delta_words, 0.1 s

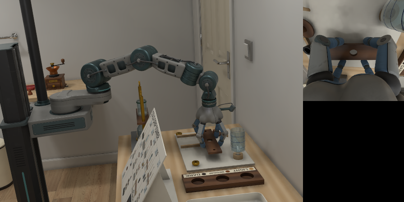R 195 627 1426, -1 100 8, -67 5 -74, 78, tips 0 -49 157, 49 0 157, 0 49 157, -49 0 157. Base. Camera 692, -2 29 96, 100 8 0

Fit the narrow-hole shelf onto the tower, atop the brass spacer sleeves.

R left 21 up 23 away 9 close 15t500514497i480500496m500479495r523500495 B500500500
